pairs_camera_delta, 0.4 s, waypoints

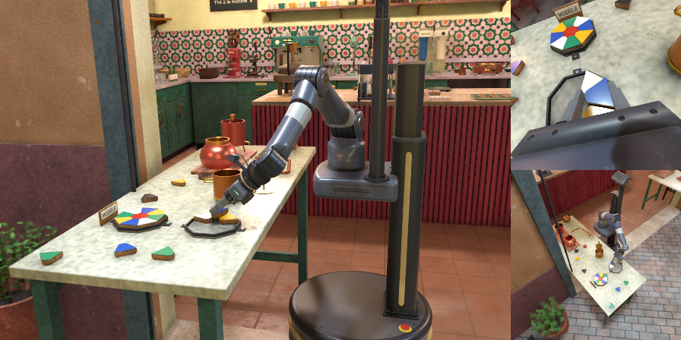R -115 112 1450, -71 60 37, 25 -27 93, 47. Base. Camera 1337, -3 -96 -26

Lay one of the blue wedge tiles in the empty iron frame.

position x=+1 y=+15 z=+5 rotation rx=+0.1 ry=+0.3 rz=+0.1 grip=-4 | base forward=+0 left=+0 turn_left=+0.0
